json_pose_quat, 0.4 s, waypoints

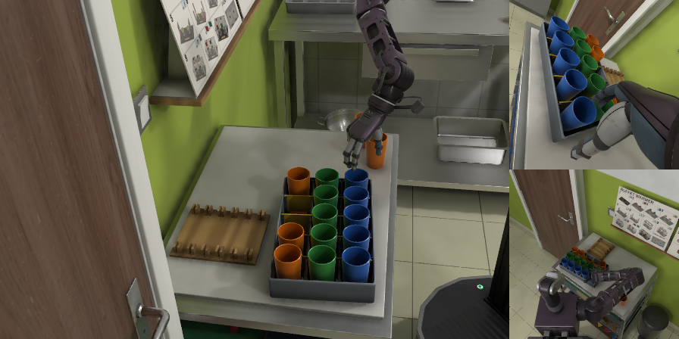R 450 -139 134, 0 0 -100, 98 18 0, 73, tips 13 -4 105, 20 82 105, 5 82 105, -8 34 55, -18 33 50. Base. Camera 1116 811 934, -31 -76 -58, -90 42 -7
{"arm": {"position": [0.450, -0.139, 0.134], "rotation": [0.001, 0.642, 0.767, 0.001], "gripper": 0.073, "thumb": [0.013, -0.004, 0.105], "index": [0.020, 0.082, 0.105], "middle": [0.005, 0.082, 0.105], "ring": [-0.008, 0.034, 0.055], "little": [-0.018, 0.033, 0.050]}, "base": [0.000, 0.000, 0.000]}

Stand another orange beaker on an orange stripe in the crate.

{"arm": {"position": [0.340, -0.248, 0.120], "rotation": [0.002, 0.659, 0.752, -0.001], "gripper": 0.074, "thumb": [0.013, -0.005, 0.104], "index": [0.020, 0.083, 0.105], "middle": [0.005, 0.083, 0.105], "ring": [-0.008, 0.033, 0.056]}}
